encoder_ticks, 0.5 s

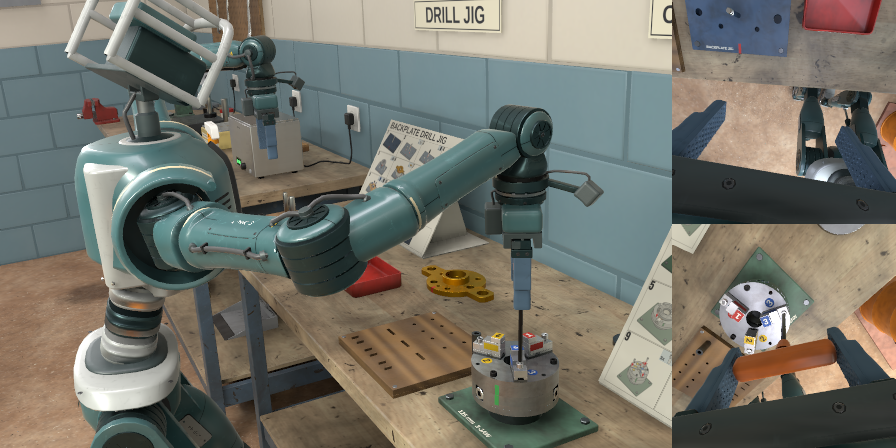R joints 103 64 -86 81 -86 106 -136, 481 -426 238, 1 1 -100, -43 -90 -1, 83. L joints 16 123 13 127 -47 93 -143, 269 318 312, 0 0 -100, 0 -100 0, 110. Torso joints 395. Base. Camera 48 -1234 628, 22 93 -31, 97 -25 -7
3224,2773,1072,2971,1066,3259,497,83,2227,3443,2202,3490,1518,3105,425,110,395,0,0,2048

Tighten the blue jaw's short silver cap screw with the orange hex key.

3216,2777,1071,2977,1064,3249,498,73,2226,3443,2202,3490,1518,3105,425,110,395,0,0,2048
